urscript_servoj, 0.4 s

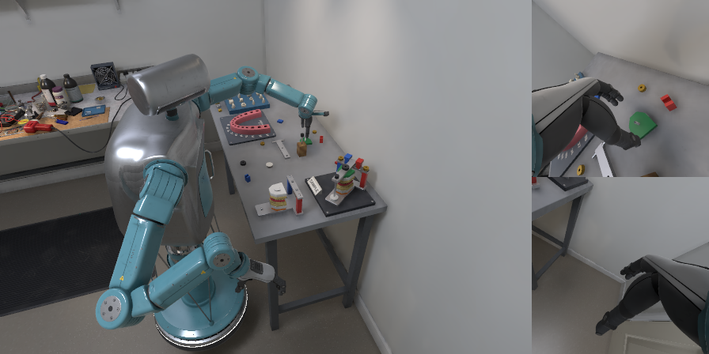R joints -26 47 44 144 58 -86 18, 318 -395 112, -9 0 -100, 100 0 -9, 96, tips 15 -12 123, 21 106 124, 4 106 125. L joints 99 46 -112 68 65 -86 118, 575 475 70, 0 -1 -100, 0 -100 1, 75, tips 15 -2 124, 24 -92 125, 7 -92 125. Torso joints 270. Base. Camera 342 -912 963, 2 76 -65, 100 -5 -4
servoj([-0.4541, 0.8233, 0.7596, 2.5097, 1.0052, -1.5064, 0.3211]) # right
rq_move(0) # right
set_thumb([0.015, -0.012, 0.123]) # right
set_index([0.021, 0.106, 0.124]) # right
set_middle([0.004, 0.106, 0.125]) # right
servoj([1.7358, 0.8009, -1.9622, 1.1924, 1.1320, -1.4938, 2.0672]) # left
rq_move(55) # left
set_thumb([0.015, -0.002, 0.124]) # left
set_index([0.024, -0.092, 0.125]) # left
set_middle([0.007, -0.092, 0.125]) # left
set_torso([0.270])
set_base([0.000, 0.000, 0.0000])

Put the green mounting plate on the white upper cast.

servoj([-0.4542, 0.8230, 0.7588, 2.5088, 1.0053, -1.5061, 0.3209]) # right
servoj([1.6899, 0.7692, -1.9533, 1.1357, 1.1350, -1.4843, 2.1117]) # left
rq_move(54) # left
set_base([0.000, 0.000, 0.0001])
